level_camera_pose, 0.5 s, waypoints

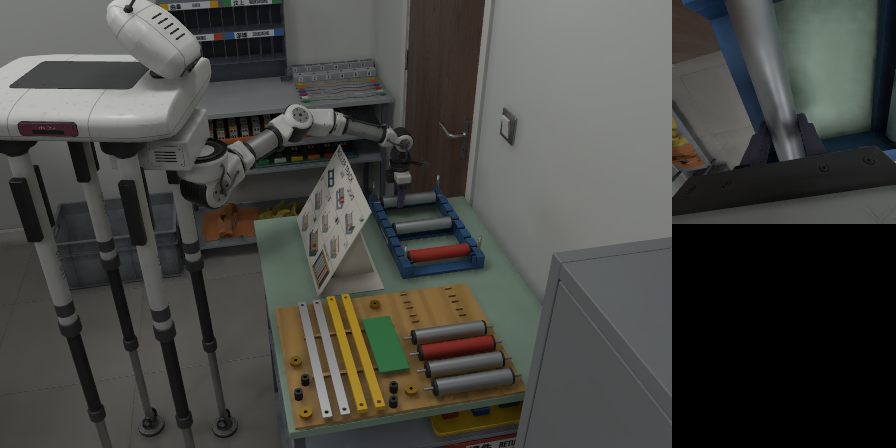R 190 1121 1887, -1 100 0, 18 0 -98, 37. Base. Camera 1169, -1 54 84, 100 2 0
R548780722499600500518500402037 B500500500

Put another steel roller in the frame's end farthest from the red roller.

R547781722500600500519500402027
